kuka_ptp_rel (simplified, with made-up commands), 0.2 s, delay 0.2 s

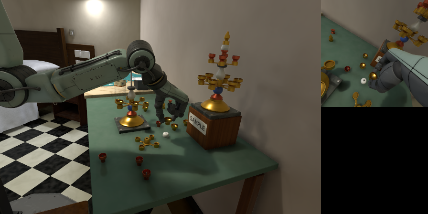R joints 0 5 107 20 -78 -15, 579 95 89, -5 16 -99, 94 34 1, 11, tips 20 35 149, 20 79 150, 8 52 80, -13 49 71. Torso joints 584. Base. Camera 493 -496 366, 9 93 -37, 100 -8 5

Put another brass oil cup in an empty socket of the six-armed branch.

PTP_REL {A1 -5.59, A2 -1.51, A3 5.73, A4 -3.37, A5 -2.78, A6 5.88}
GRIP(0.0)
SET_middle({middle_x 0.0, middle_y 1.1, middle_z -0.9})
SET_ring({ring_x 0.0, ring_y 0.8, ring_z -1.5})
